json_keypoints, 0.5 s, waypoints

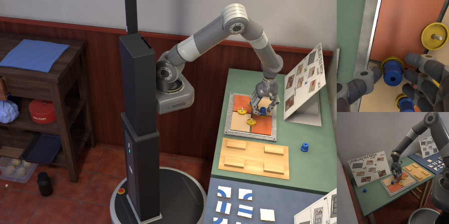R 536 -140 64, 0 0 -100, -92 38 0, 37, tips 0 -31 176, 30 28 178, 0 29 178, -30 28 178. Base. Camera -595 -1475 1390, 31 71 -63, 92 -40 1
{"arm": {"points": [535.6, -140.5, 184.2, 562.1, -151.2, 64.2, 509.7, -129.5, 64.1], "thumb": [0.0, -30.9, 176.1], "index": [30.3, 28.0, 177.6], "middle": [0.0, 29.1, 178.4], "ring": [-30.3, 28.2, 178.5]}, "base": [0.0, 0.0, 0.000]}

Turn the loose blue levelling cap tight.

{"arm": {"points": [535.5, -140.5, 184.2, 550.9, -146.6, 64.2, 520.9, -133.9, 64.2], "thumb": [0.0, -23.4, 176.1], "index": [30.3, 22.2, 178.5], "middle": [0.0, 21.0, 178.4], "ring": [-30.3, 20.6, 178.5]}}
